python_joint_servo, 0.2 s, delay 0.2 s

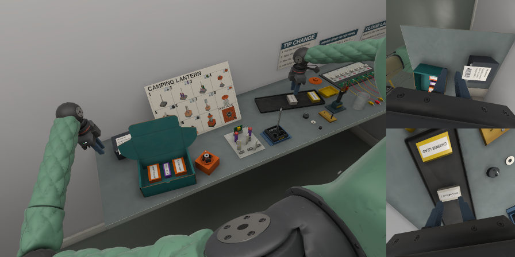R joints 78 58 -101 78 88 -68 -47, 835 -553 964, 0 0 -100, -93 37 0, 36. L joints 42 53 -34 89 72 -100 -79, 801 493 1082, -3 -17 -99, 98 -18 0, 20. Torso joints 886. Base. Camera 22 327 1805, 68 -22 -70, -40 -91 -10
right.servo_j([1.369, 1.018, -1.763, 1.366, 1.532, -1.181, -0.822])
right.gripper.move(0.036)
left.servo_j([0.738, 0.926, -0.600, 1.558, 1.265, -1.750, -1.379])
left.gripper.move(0.020)
torso.move(0.886)
base.move(0.000, 0.000, 0.000)

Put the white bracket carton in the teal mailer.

right.servo_j([1.341, 1.004, -1.760, 1.340, 1.530, -1.161, -0.832])
right.gripper.move(0.075)
